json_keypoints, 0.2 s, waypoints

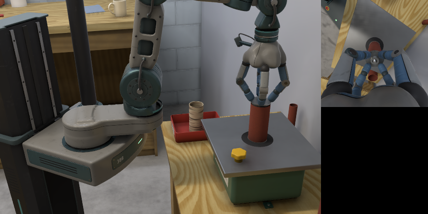R 502 226 291, 0 0 -100, 96 28 0, 35, tips 0 -26 158, 27 0 158, 0 28 158, -28 0 158. Base. Camera 675 -702 712, -42 79 -44, 89 45 -4
{"arm": {"points": [501.6, 226.1, 410.8, 475.2, 218.6, 290.7, 528.5, 234.0, 290.8], "thumb": [0.0, -26.1, 157.7], "index": [27.1, 0.0, 157.5], "middle": [0.0, 28.4, 157.8], "ring": [-27.5, 0.0, 157.5]}, "base": [0.0, 0.0, 0.000]}

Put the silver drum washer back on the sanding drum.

{"arm": {"points": [501.5, 226.1, 407.6, 482.3, 220.8, 287.5, 521.4, 232.0, 287.6], "thumb": [0.0, -14.0, 152.4], "index": [11.1, 0.0, 150.1], "middle": [0.0, 11.4, 150.3], "ring": [-11.5, 0.0, 150.0]}, "base": [0.2, 0.0, 0.000]}
